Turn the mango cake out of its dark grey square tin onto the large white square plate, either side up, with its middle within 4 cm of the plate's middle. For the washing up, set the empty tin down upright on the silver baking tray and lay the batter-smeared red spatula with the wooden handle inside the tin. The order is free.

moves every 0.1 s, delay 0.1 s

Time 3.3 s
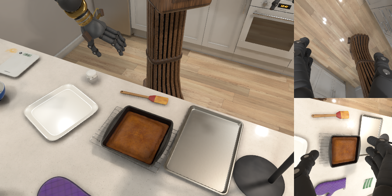C547 R464633432548588505584456468096t500440645i523554646m500554646r477554646e412572512 L665623515500600500406500466126t500576645i523426647m500426647r477426647e663523591

R514544475507533479500t500507500i500487500m500487500r500487500
R512543477507533480500t500508500i500488500m500488500r500488500
R510541480508533481500t500509500i500488500m500488500r500488500
R509538484508533482500t500510499i500488500m500488500r500488500
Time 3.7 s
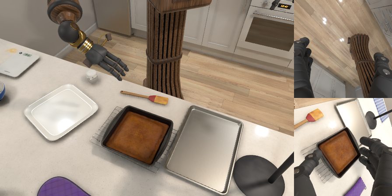C547 R470652421570570485542443429076t500447645i523540647m500540647r477540647e413577508 L665623515500600500406500466126t500576645i523426647m500426647r477426647e663523591

R507532488507530485500t500510500i500488500m500488500r500488500
R505526492506527487500t500510500i500495500m500495500r500495500
R504524495506527488500t500510500i500495500m500495500r500495500
R502525497508530488500t500511500
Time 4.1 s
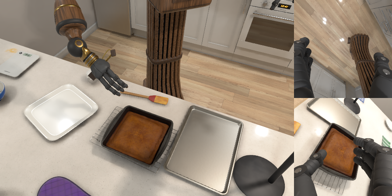C547 R473665416572557460494448415054t500457645i523529647m500529647r477529647e412584508 L665623515500600500406500466126t500576645i523426647m500426647r477426647e663523591

R500524498510531488500t500512500
R500517500508523491500t500504499i500497499m500497499r500497499
R500509501505514494500t500515496i500492498m500492498r500492498
R500505500504510496500t500503499i500499500m500499500r500499500e500500500
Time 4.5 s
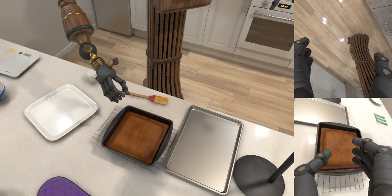C547 R473674415562553441455463419041t500467645i523526646m500526646r477526646e409594514 L665623515500600500406500466126t500576645i523426647m500426647r477426647e663523591

R499505500504509497500t500512497i500495499m500495499r500495499e501497498
R499505501504509497500t500499501i500504501m500504501r500504501e500499499
R499505501504509497500t500498502e500501500
R498505501504509497500t500496502e500501500
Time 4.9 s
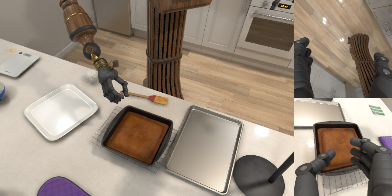C547 R472676415556553436442470424031t500475643i523524646m500524646r477524646e409594514 L665623515500600500406500466126t500576645i523426647m500426647r477426647e663523590

R498504501504509496500e500502501
R498504501505508497500
R498504501505507497500
R499503501505507497500
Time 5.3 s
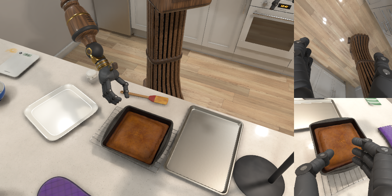C547 R471679415550555433431479431037t500472645i523526646m500526646r477526646e409595515 L665623515500600500406500466126t500576645i523426647m500426647r477426647e663523591

R498503501505507497500
R498504501504508497500e499506504
R498503501504508497500e499506503
R497502500505509496500
